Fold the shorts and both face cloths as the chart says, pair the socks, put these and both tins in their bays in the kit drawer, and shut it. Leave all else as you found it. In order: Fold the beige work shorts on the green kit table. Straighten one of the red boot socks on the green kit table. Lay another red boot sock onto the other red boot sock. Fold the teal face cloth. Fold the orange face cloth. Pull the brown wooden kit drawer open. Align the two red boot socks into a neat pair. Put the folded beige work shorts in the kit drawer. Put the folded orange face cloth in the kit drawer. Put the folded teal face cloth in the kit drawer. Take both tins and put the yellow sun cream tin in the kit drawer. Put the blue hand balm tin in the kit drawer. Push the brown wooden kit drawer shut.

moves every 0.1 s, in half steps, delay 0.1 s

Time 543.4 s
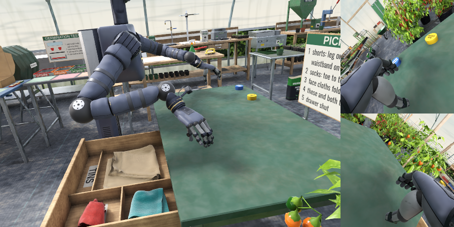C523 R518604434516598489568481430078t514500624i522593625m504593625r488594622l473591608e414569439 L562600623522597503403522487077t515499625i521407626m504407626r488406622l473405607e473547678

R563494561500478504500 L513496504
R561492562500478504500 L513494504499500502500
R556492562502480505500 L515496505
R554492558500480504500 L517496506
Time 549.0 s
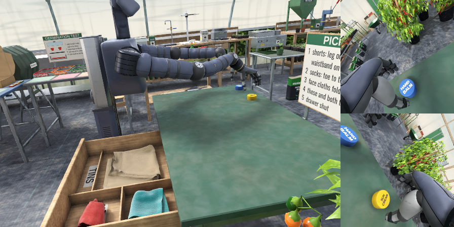C523 R612605584522596480588490546078t514500624i522593625m504593625r488594622l473591608e524562525 L609605638512599493402511486077t515499625i521407626m504407626r488406622l473405607e501556656

R500524500e501532498 L500524500e499530502
hold
R498498499
hold
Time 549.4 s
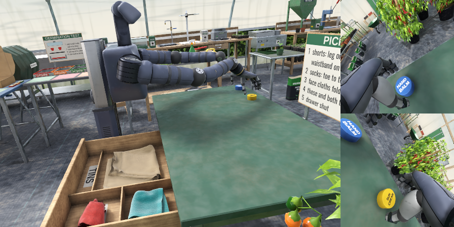C523 R613610584521596480588490546078t514500624i522593625m504593625r488594622l473591608e524568525 L609610638512599493402511486077t515499625i521407626m504407626r488406622l473405607e501562656

hold
hold
R503506499 L503506499
R504510500 L504510500
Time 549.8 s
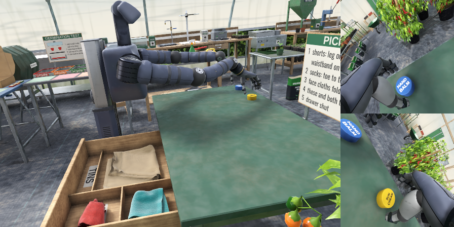C523 R612610584522596480588490546078t514500624i522593625m504593625r488594622l473591608e524568525 L609610638512599493402511486077t515499625i521407626m504407626r488406622l473405607e501562656

R506516501 L507516499
R507520499500498500500e500492509 L509520500
R505524498e500494504 L506524501499500502500
R505524498e497498510 L503526499
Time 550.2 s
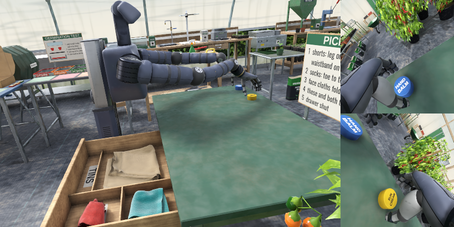C523 R614613584521596480588490547078t514500624i522593625m504593625r488594622l473591608e523567527 L611613638512599493402511486077t515499625i521407626m504407626r488406622l473405607e502563654

R502526501e496502509 L500526500
R499524502e496502507 L500524500
R499518502e495502506 L500518500
R500512500e497500505 L500512500
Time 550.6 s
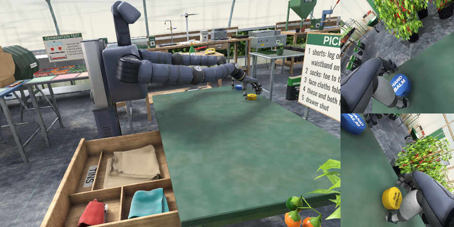C523 R614619584522596480588490547078t514500624i522593625m504593625r488594622l473591608e523567528 L611619638511599493401510486077t515499625i521407626m504407626r488406622l473405607e503566652

R499506497
hold
Lt500501500
R500502500
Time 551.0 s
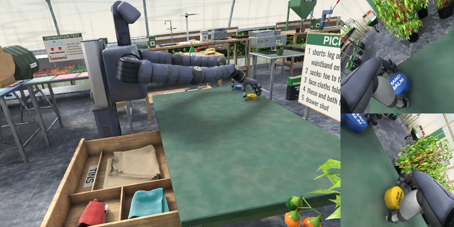C523 R614620583522596480588490547078t514500624i522593625m504593625r488594622l473591608e523567529 L611620638511599493401510486077t515499625i521407626m504407626r488406622l473405607e503566651

Rt501500500
Rt501505500i499496500m500496500r500497500l499496501 Lt500497500i500503500m500504500r500504500l500501501
Rt501513500i499488500m500488500r500489500l499489501 Lt500489500i500510500m500512500r500511500l500508502
Rt501513500i500488500m500488500r500489500 Li500510500m500512500r500511500l500510502
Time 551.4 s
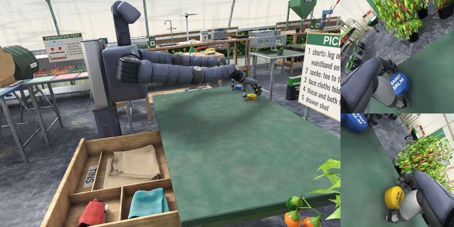C523 R614620583521596480588490547077t514501624i521592625m504592625r488593622l473589609e523567529 L611620638511599493401510486077t515499625i521408626m504407626r488407622l473405607e503566651

Rt501508500i500494500m500493500l500497499 Lt500490500i500510500m500511500r500511500l500512501
Rt501506500i500498500m500499500r500493500l500500499 Lt500492500i500504500m500505500r500505500l499506499
Rt501514499i500494499m500497499 Lt500497500i500504500m500503500r500504500
Rt502522497i500489499m500495499l500499500 Lt500499500i500502500r500505500l499501499
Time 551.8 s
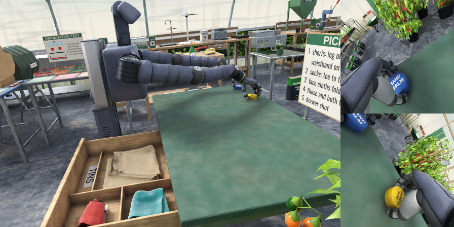C523 R614620584521596480588490547054t515512624i521581625m504581625r488582622l473581609e523567529 L611620638511599493401510486053t515488625i521420626m504421626r488420622l473421610e503566651

Rt501520497i500489499m500494499r500497500l500498500 Lt500491499i500506499m500504499l500503500
Rt502521496i500487498m500492499r500496500l500496500 Lt501482497i500509498m500506498
Ri499486498 Lt501480496i500510498m500507498
Rt502520497 Lt501479496i500512498m500509498r500502500l500502500
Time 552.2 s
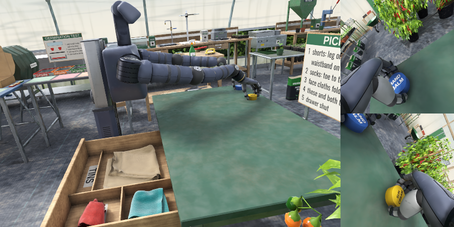C523 R614620584521596480588490547049t515516624i521581625m504581625r488576622l473578609e523567529 L611620638511599493401510486050t515486625i521421625m504421625r488425622l473423609e503566651

Rt502519497i499487499 Lt501482498i500511499r500504500l500503500
R500500500t501517497i500488499 Lt500485498i500510499m500509499
Rt501516497i500489499m501494499 Lt500487498i499509499m500508499
Rt501514498i500490499 Lt500488498i499507499m500506499
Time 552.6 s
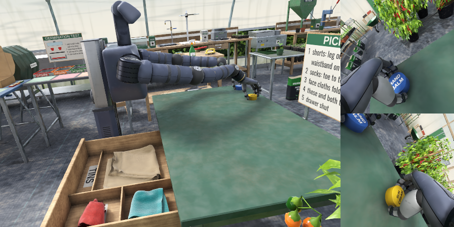C523 R614620584521596480588490547049t515516624i521580625m504580625r488574622l473577609e523567529 L611620638511599493401510486049t515486624i521422625m504422625r488428622l473426609e503566651

R500498500t501513498 Lt500491499i500505500m500505499
R500492500i499491499m500495499e501490498 L501492498t500491499e500492500
R500478500t501513498e501476498 L500478500t500492499i500504500e500478500
R500462500e501466498 L500462500e499466502
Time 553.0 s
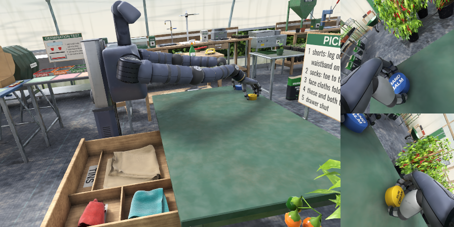C523 R614620584521596480588490547050t515516624i521580625m504580625r488574622l473576609e523567529 L611620638511599493401510486050t515487624i521422625m504422626r488429622l473426609e503566651

R498448499e503462495 L498450499e498460504
R498452499e502462496 L498452499t500492500e499460502
R500460500e500462500 L500458500e500462500
R500468500e499466502 L500468500e500466500
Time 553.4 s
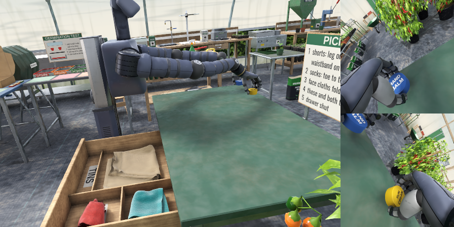C523 R614610583522596480588490547050t515516624i521580625m504580625r488574622l473576609e523558528 L611610638511599493401510486050t515487624i521422626m504422626r488429622l473426609e503557652

R500464500e500466500 L500466500e500466500
R498466499e500464500 L498466499e500466500
R498460499e500460500 L498460499e500462500
R498460499e500460500 L498460499e500460500
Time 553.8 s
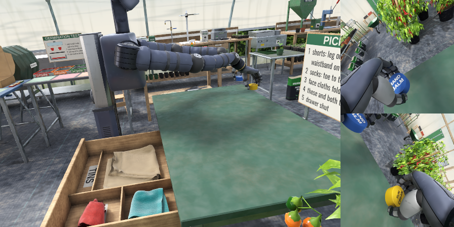C523 R615603584522596480588490547050t515516624i521580625m504580625r488574622l473576609e523551528 L611603638511599493401510486050t515488625i521422626m504422626r488429622l473426609e503550652

R500458500e500460500 L500458500e500458500
R500464500e499462502 L500464500e500462500
R500474500e497466505 L500474500e499468497
Re497482505 Le498484495
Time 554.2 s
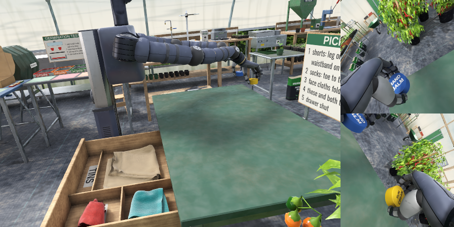C523 R615594583522596480588490547050t515516624i521580625m504580625r488574622l473576609e523542528 L611594638511599493401510486050t515488625i521422626m504422626r488429622l473426609e503541652

hold
L500500500
R500498500
hold
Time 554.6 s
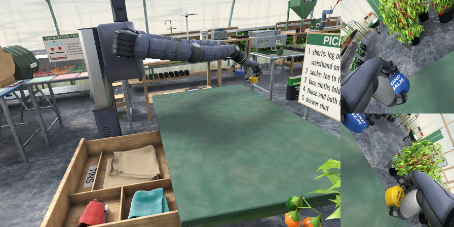C523 R614593583522596480588490547050t515516624i521580625m504580625r488574622l473576609e522540529 L611593638511599493401510486050t515488625i521422626m504422626r488429622l473426609e503539651

R496498498 L496498498
R487500496 L484500496
R474504489500498500500e516520441 L471502495
R460508482500496500500 L455504491
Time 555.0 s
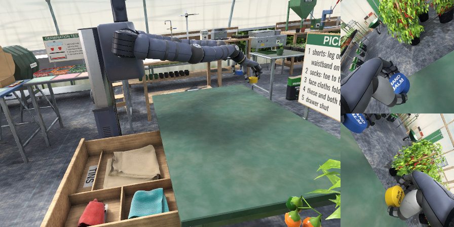C523 R613593583522596480588490547050t515516624i521580625m504580625r488574622l473576609e523541526 L610593638511599493401510486050t515488625i521422626m504422626r488429622l473426609e502539653

R447510476500494500500 L442506487
R436512472500494500500 L433508487500498500500
R431512472500494500500 L428508487
R431512472500494500500 L427508486500498500500e453500546
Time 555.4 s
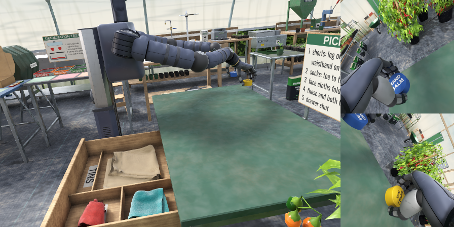C523 R603596578523595481586489550050t515516624i521580625m504580625r488574622l473576609e526548508 L598595635511599493402510486050t515488625i521422626m504422626r488429622l473426609e493541663

R433512473499494502500 L428510484e455498540
R433512473501492503500 L428510484499498502500
R434514471502492501500 L427510486499498502500
R434514471500494500500 L429508485500498500500
